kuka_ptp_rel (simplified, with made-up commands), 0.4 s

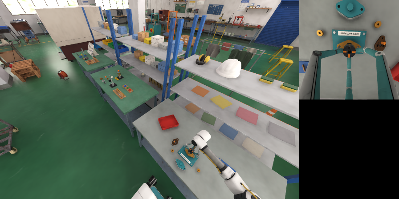R joints 75 22 -85 99 76 -92 17, 559 6 963, 0 0 -100, 51 86 0, 36, tips 0 -28 199, 26 15 199, -13 8 197. Torso joints 458. Base. Camera 38 52 1986, 50 50 -71, 71 -71 0

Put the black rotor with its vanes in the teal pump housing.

PTP_REL {A1 -0.68, A2 -0.04, A3 -0.44, A4 -0.39, A5 -0.74, A6 0.67, A7 -0.24}
GRIP(20.7)
